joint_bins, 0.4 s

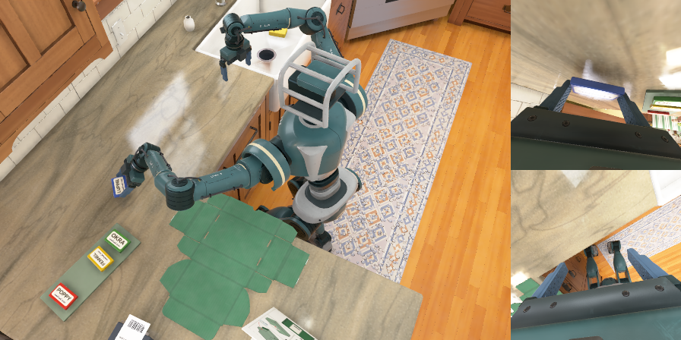R joints 133 9 -101 75 -48 98 -115, 416 5 266, 0 0 -100, 0 -100 0, 110. L joints -21 112 3 104 58 -66 -80, 449 593 51, 31 63 -71, -90 44 -1, 84. Torso joints 346. Base. Camera -508 760 1402, 40 -36 -84, -69 -72 -2

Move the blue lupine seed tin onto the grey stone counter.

128 128 128 128 128 128 128 255 113 127 131 127 120 134 138 185 128 128 128 128
